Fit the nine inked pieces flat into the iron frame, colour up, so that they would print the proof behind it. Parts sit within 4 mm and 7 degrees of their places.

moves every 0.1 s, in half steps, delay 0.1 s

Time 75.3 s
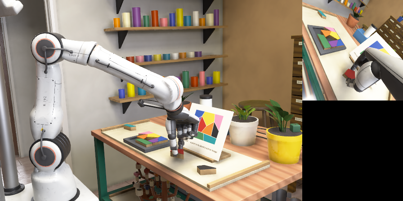C511 R522607538500600500543500590020t521536676i521592678m509564589r486561580l469559572e417504505

R500514500
R500512500
R498512500
R498510498
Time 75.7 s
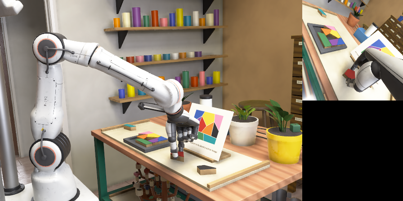C511 R522609538500600500543500590020t521536676i521592678m509564589r486561580l469559572e419504505

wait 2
Rt500507499i501493498
R500502500t500502500i500498500
Rt500499500i500501500
R498500498t500499500i500501500
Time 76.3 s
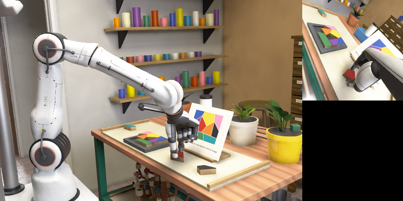C511 R522609538500600500543500590022t521535677i521593678m509564589r486561580l469559572e419504505

R498494498t500498500i500502500
R500488500t500498500i500502500
R500480500t500496500i500504500
R500476500t500498500i500505500m500499505r500499502l500499502
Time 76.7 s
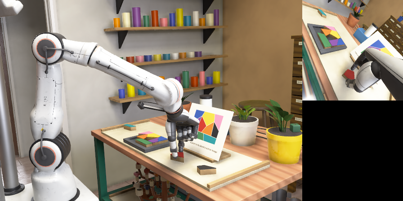C511 R522607538500600500543500590026t521533677i521596678m509564589r486561580l469559572e417504505

R500474498t501500500m500498510r500499505l501497508
R500478498t500501500m500497511r500498505l501498505
R498484500i500501500m499499510r500497509l502497505
R498492500m499500503r500498507l501498504
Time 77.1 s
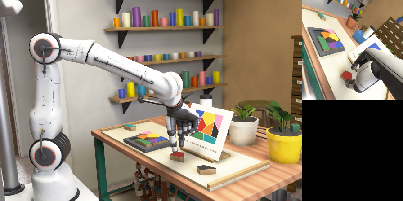C511 R522601538500600500543500590027t521532677i521600678m509561600r486558586l469556578e415503505

R500498500m500500503r500499507l501498504
Rm500501503r500500503
Rr500500503l500500502
Rl500501502
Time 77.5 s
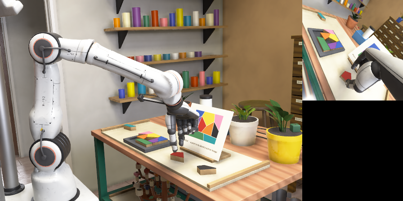C511 R522601538500600500543500590027t521532677i521600678m509561604r486557593l470554583e415503505

Rm500501501
Rm500500501
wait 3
R498500500
R498498500
hold
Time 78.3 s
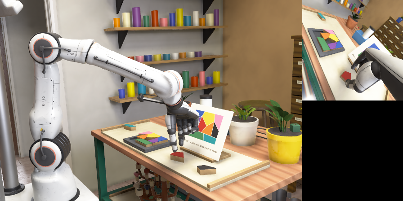C511 R522601538500600500543500590027t521532677i521600678m509561605r486557594l470555584e415503505

hold
R500500498
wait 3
Rt500499500i500502500
Rt500489502i499514502
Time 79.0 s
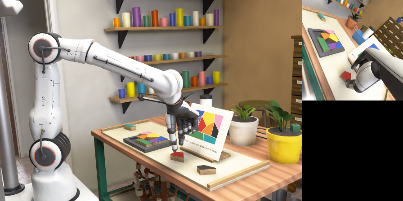C511 R522600538500600500543500590028t521532677i521601678m509561605r486557594l470555584e415503505

Rt500472503i499531502
Rt500461500i500536499
Rt501469498i501532496
Rt500478496i501519496
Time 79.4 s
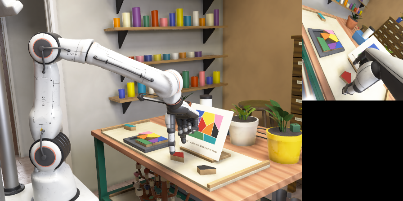C511 R522600538500600500543500590084t521495678i521640678m509562605r486557594l470555584e415503505

Rt500489497
hold
hold
Rt500509501i500495501
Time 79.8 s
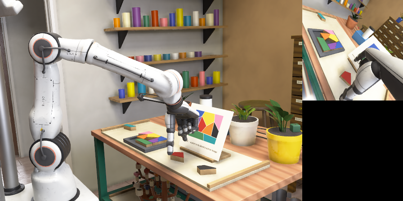C511 R522600538500600500543500590099t521485675i521649676m509562605r486557594l470555584e415503505

Rt500515502i500489502
R498502500502500502500t500516501i500488501
R496502499t500512500i500487500
R496508499t500511500i500488500
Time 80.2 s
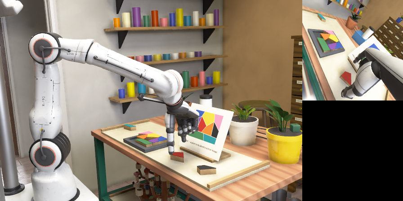C511 R522600538499600501543499590074t521502677i521634678m509562605r486557594l470555584e415503505

R498514498t500512500i500487500
R500516498t500514500i500486500
R500514498t500511500i500487500
R498508500t500509496i500487492
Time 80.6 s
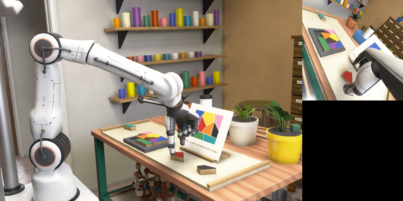C511 R522603537499600501543499590051t521517677i521617678m509562605r486557594l470555584e416503505

R498504500t500508491i500488485
Rt501509483i502488480
Rt501507485i501497491
Rt500503492i501497494
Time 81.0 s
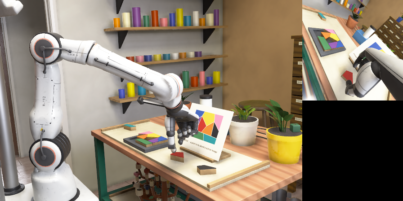C511 R522603538499600501543499590031t522529661i523601659m509562605r486557594l470555584e416503505

Rt501504493i500501501
Rt501502497i501498497
Rt502502498i500499498
Rt501500499
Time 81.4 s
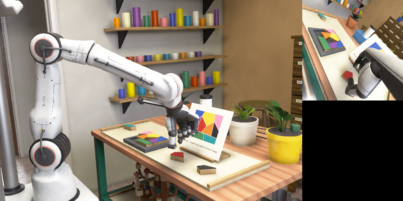C511 R522603538499600501543499590028t523532656i523600657m509562605r486557594l470555584e416503505

R500508500t500501499
R500514500
R500524500
R498530498
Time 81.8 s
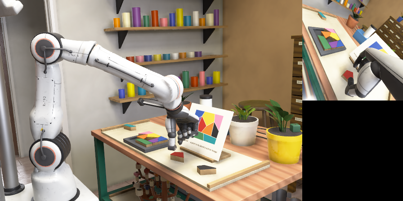C511 R522606538499600501543500590027t523533655i523600656m509562605r486557594l470555584e417504505

R498532498
R500528500500500498500
R498520500
R496514501
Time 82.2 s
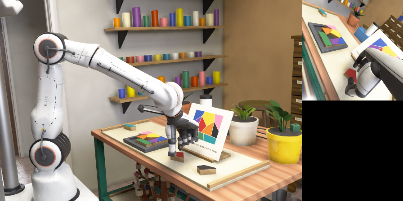C511 R522612538500600501543500590027t523533655i523600656m509562605r486557594l470555584e419504505

hold
hold
hold
R500502498t501507500i501495500
R502502498
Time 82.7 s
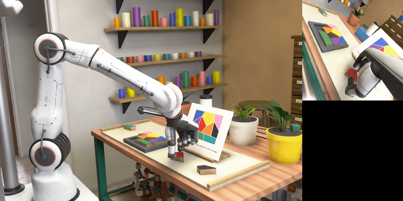C511 R521612538500600501543499590025t524534655i523599656m509562605r486557594l470555584e419504505

Ri501495500
Ri500495500
Ri500495500
Rt500498499i500499500
Rt499499499i500499499r500500499
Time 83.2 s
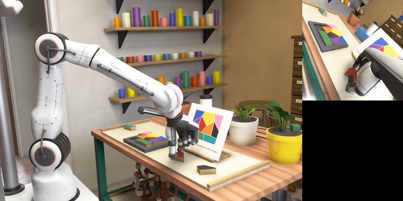C511 R522612537500600501543499590017t524539655i524593657m509562605r486557594l470555584e420504505

Rt500503498i501497498m500500496r500500496l501501497
Rt500506498i501493498m500499495l501501496
R498500500r500500496
R498492500m500500495r500500496l501501496
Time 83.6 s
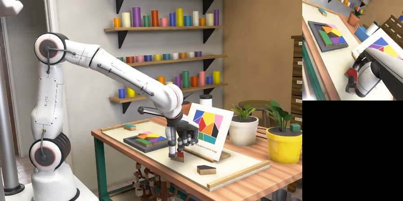C511 R522612537500600501543499590017t524538654i524592657m509561601r486557590l470556581e420504505

R497482503500498500500m500500495r500500496
R491460514500488502500r500500496l501501497
R482442529503474503500m500500496r500501496l500501497
R470446549506456507500m500500496r499501496l500501497
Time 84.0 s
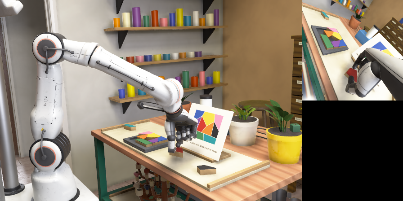C511 R519604541499600501534499594017t524538654i524592657m509561595r486557585l470557577e418504505

R459464566506442509500
R455482575505434513500m500501497r499501496l500501497
R452496580505432515500
R451504584505432515500
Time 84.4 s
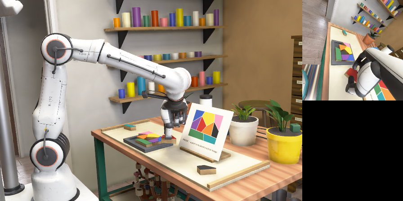C511 R510598556491600502488497599018t524538654i524592657m509562591r486559581l469559573e427505508

R451502584503430516500m500502498r500502499l500501499
R450502582501430516500
R452504582499432516500
R455504575499440515500
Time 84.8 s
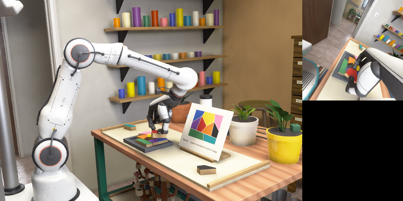C511 R499598574482598496440493580019t524538654i524592657m509564589r486560580l469560572e442511518

R464504561498452511500
R475506538500468508500
R486510519499484506500
R495510505
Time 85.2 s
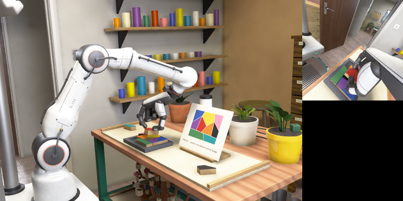C511 R493599583479597489422490562019t524538654i524592657m509564589r486560580l469560572e448515526

R498510500
hold
hold
hold
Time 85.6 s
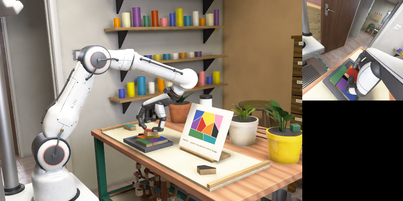C511 R493600583478597489422489562019t524538654i524592657m509564589r486560580l469560572e448516527

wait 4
R499502496500498500500
hold
hold
hold
R497502497501502496500
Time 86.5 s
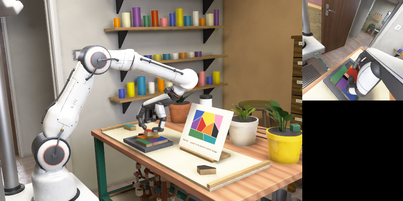C511 R493601583478597489422489562019t524538654i524592657m509564589r486560580l469560572e448516527

R495506495503502495500
R495508495
R499510496502500498500
R500510498
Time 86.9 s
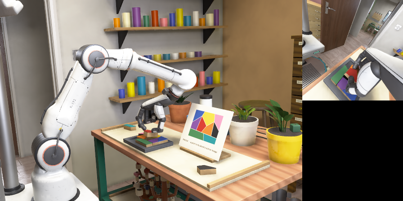C511 R492602583480598490422490562019t524538654i524592657m509564589r486560580l469560572e447515526

R500506498
R502504500502500500500
R506504499503500497500
R502506498506500489500
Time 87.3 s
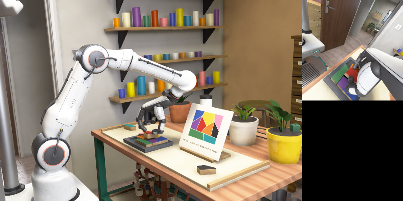C511 R493603583481598491422490562019t524538654i524592657m509564589r486560580l469560572e447515526

R495508497506500482500
R493510495508500480500
R493512495510500479500
R493512495509500484500
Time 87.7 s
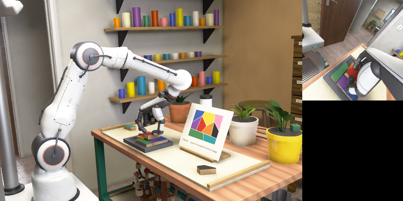C511 R493605583493600496421497562018t524539654i524593657m509564589r486560580l469560572e439510522

R493510495506500490500
R495510495
R495510497
R498510498
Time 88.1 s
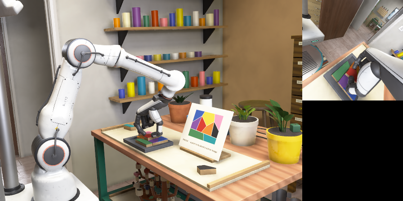C511 R492607582500600500421500562018t524539654i524592657m509564589r486560580l469560572e436509520

R498508498
R500506498
hold
hold
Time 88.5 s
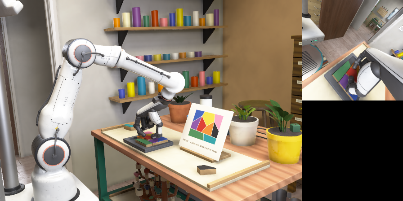C511 R492609582499600500421500562018t524539654i524592657m509564589r486560580l469560572e437509521

hold
R498500498t501503499i501496498
R498498498t500499500i500499500
R500496498i500501500
R500494498t499498500i499502500
R503492493500502500500t499497500i499505500m500499502r500499502l500499502
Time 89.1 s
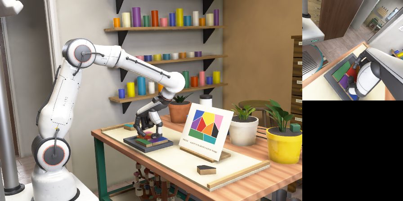C511 R492608582499600500421500562019t524538654i524593657m509564589r486560580l469560572e436509520

R509486484500504500500t499494500i499508500m500499508r500498506
R522482460500510500500t500496500m500497511r500499505l500498505
R534482439500516500500m500498510r500498509l501497508
R546488420500522500500m500500508r500499507l501499505
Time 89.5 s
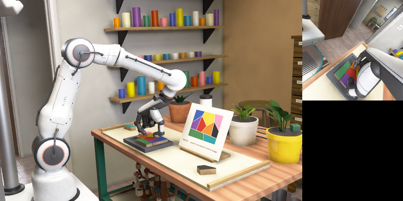C511 R496604577499600500425500566027t523533654i523601657m509561598r486559585l468558576e436508517

R554498409500524500500i500500499r500499507
R557502404500526500500m500501503r500500503l501500502
R557502404498526500500r500500502
R557502406498526498500m500500501l500500502
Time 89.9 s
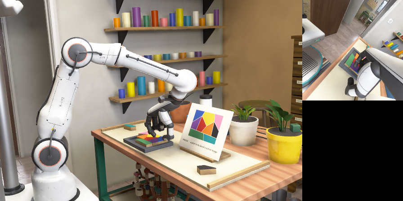C511 R507603557499600501439498579028t524532654i523601656m509562605r486557593l469557581e438508511

R559504403498526498500l500500502
R557504404498526498500
R557504406498526498500
R556502406498524498500l501499501
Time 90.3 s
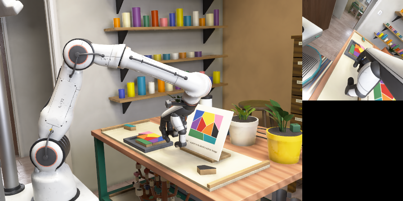C511 R520603537499600501456498590028t524533654i523601656m509562605r486557593l469557583e443510505

R556502406498524498500
R557502406498526498500
R556504408498526498500
R552502417498522498500
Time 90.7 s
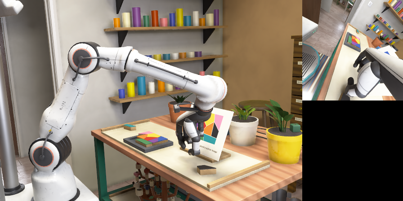C511 R533603516499600501474498596028t524533654i523601656m509562605r486557594l470556584e450514498

R541502434498518498500
R527502455498512498500
R512502479498506498500
R503502495
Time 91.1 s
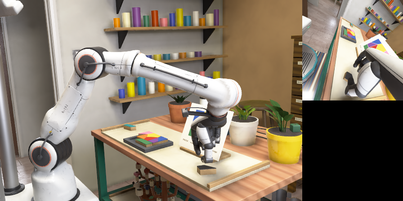C511 R541604503499600501485498599028t524533654i523601656m509562605r486557594l470556584e454517494

hold
hold
hold
hold
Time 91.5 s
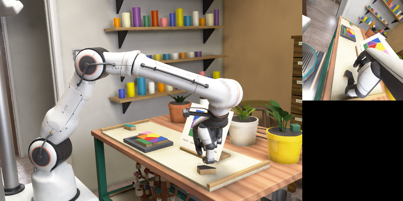C511 R541604503499600500485499599028t524533654i523601656m509562605r486557594l470556584e454517494

hold
hold
R497500503
hold
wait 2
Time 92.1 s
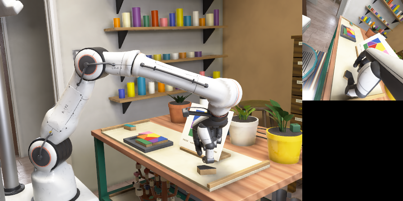C511 R541604503499600500485500599028t524533654i523601656m509562605r486557594l470556584e454517494

R499506504t500502500
R499514506500500498500t500505500i500498500m500500499r500500499
R499522504t500503500m500500501r500500501
R498528502i500499500m499500500r500500501
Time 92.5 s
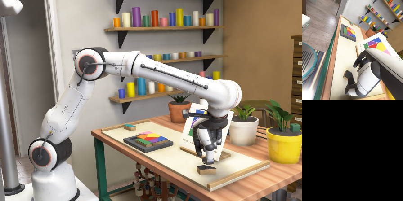C511 R541606504500600500485500599023t524536654i524599656m509562605r486557593l470556584e454517494

R498528502t500503499i500498499m500500498r500500499l500500499
R498524500t500499500i500500501m499500500r499500500l500500501
R496520501t500501500i500498500m500500499r500500499l500500499
R496514499t501503499i501496499m500500496r500500496l501501497
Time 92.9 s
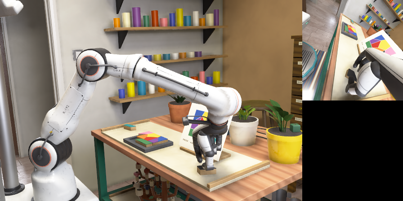C511 R541612504500600500486500599023t524537654i524599656m508562605r486557594l470556584e456518494

Rt500500501i500499500m501500501r501500500l501500500
Rt500499501i500500501r500500501
Rl500500502
Rl500500501
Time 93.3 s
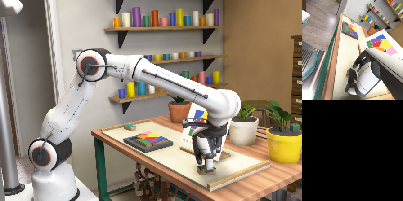C511 R541612504500600500485500599022t524537655i524597657m509562605r486557593l470556584e455518494

Rt500503500i500497500
Rt501506500i501495500
R500502502i501495500
Ri501495500
Ri500495500
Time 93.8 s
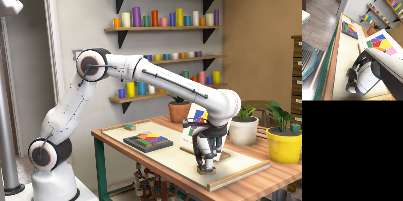C511 R541612504500600500485500599014t525542655i525592657m509562605r486557593l470556584e456518494

R498500500i500495500
Rt500502500i501495500
Rt500500499i500498499
Rt500502498i500497498m500500496r500501497l500500497
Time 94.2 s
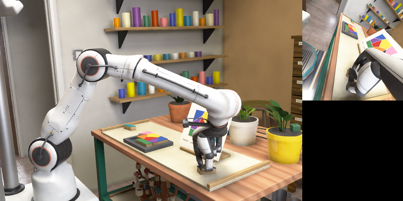C511 R541612504500600500485500599012t524542656i525589657m509562605r486557593l470556584e456518494

Rt500505497i500495497m500499495r500500496l501500496
R498500500r500500496
R498492500t501507498i501494498m500500495r500500496l501501496
R495478505m500500495r500500496
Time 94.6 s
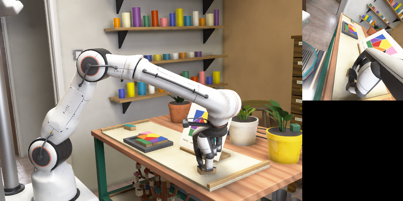C511 R542612504500600500485500599012t524541655i525588657m509561600r486557589l470556580e456518494

R486456519500498502500r500501496l501501497
R473440536500496502500i501493497m500500496r500501496l500501497
R458446560499492504500m500500496r500501496l500501497
R446464581499490506500
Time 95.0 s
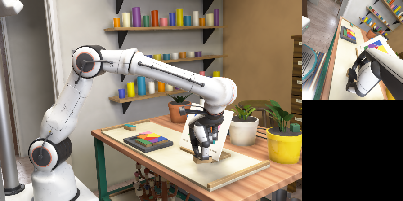C511 R536601512499600500482500598012t525542655i525588657m509561594r486558584l470558576e449514498

R440484593498490509500m500501496r499501497l500501497
R440496593498490509500
R438502593500488508500
R436502593500488508500m500502498r500502498l500501499
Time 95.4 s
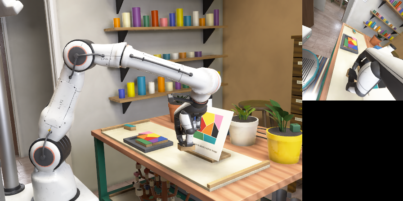C511 R523598532494600498474501597013t525542655i525588657m509562590r486559581l469559573e441509505

R436502593499490506500
R437502595499490506500
R437502595500488508500
R439502595500488508500
